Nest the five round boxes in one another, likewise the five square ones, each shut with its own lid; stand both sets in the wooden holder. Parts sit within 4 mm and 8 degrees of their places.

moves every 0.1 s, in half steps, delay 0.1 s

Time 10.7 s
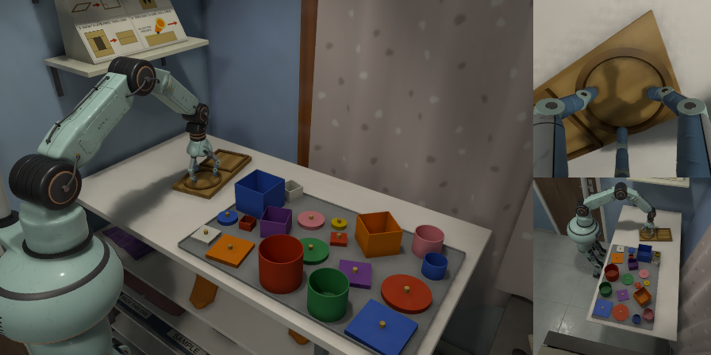C530 R432702609499600500400499493079t500452647i541524647m459524647e403585547

R497522495
R497520493498500501500
R495522489i501501501
R492520482
R487520473i503502502m501502501
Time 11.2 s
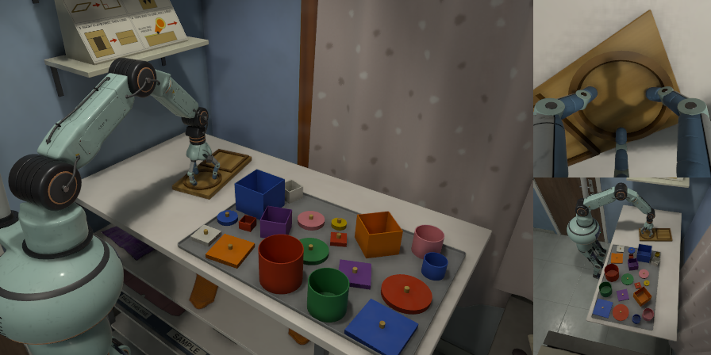C530 R431704608499600500400499493079t500452647i540523646m457522646e403586547

R483520464
R478520453i510506502m506503501
R474520444i514508502m508503501
R469520439t500502500i519511503m510503502
R467520434t500502499i528517504m512504501
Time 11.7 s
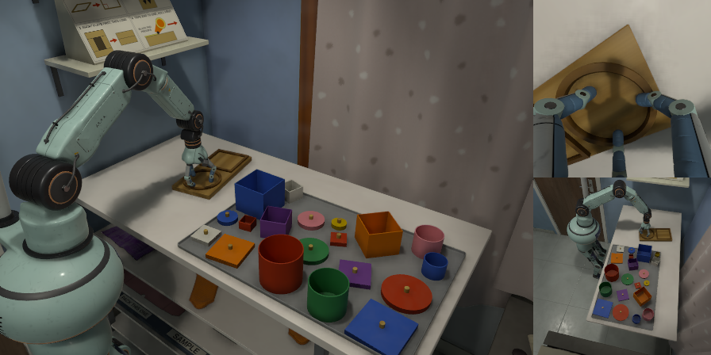C530 R428704601500600502400500493071t500451647i523513643m450521646e402579544

R468522431i538523506m513504501
R470522437i544526507m513504501
R475520447t500499500i511506500m517505501
R480520452t500505500i488492499m513507501
R486520465t500515499i470483497m523500499
